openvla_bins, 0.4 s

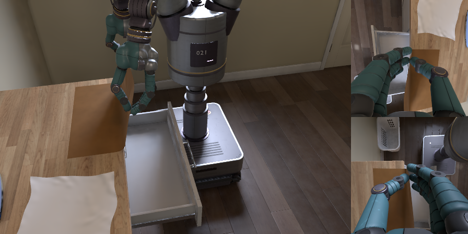R -243 -315 1540, -12 49 86, 98 -8 18, 0, tips 0 -16 233, 37 4 234, 0 11 236, -37 20 234. L -161 -46 1209, -14 93 33, -96 -5 -27, 0, tips 0 16 232, 37 -4 234, 0 -10 236, -37 -35 234. Camera 1831, -2 -77 -63

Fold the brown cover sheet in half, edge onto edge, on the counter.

128 128 128 128 128 128 0 128 128 128 128 128 128 128 128 128 128 128 128 129 129 128 128 128 128 0 128 128 128 128 128 128 128 128 128 128 128 128
